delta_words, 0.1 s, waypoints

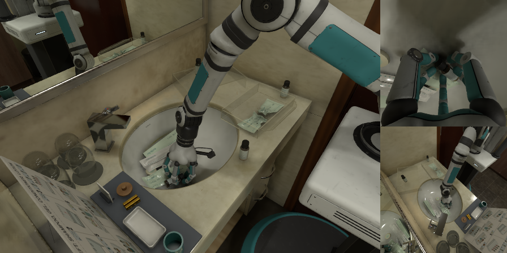R -67 735 529, -18 96 -23, -82 -28 -49, 44, tips 0 -31 146, 24 -8 147, 19 23 148, -19 23 147, -24 -8 147. Base. Camera 1416, -2 68 74, 100 4 0

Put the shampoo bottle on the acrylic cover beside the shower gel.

R left 1 down 4 near 2 tipaway 0 open 6t500497501i489504500m501504499r500504499l512504500 B500500500
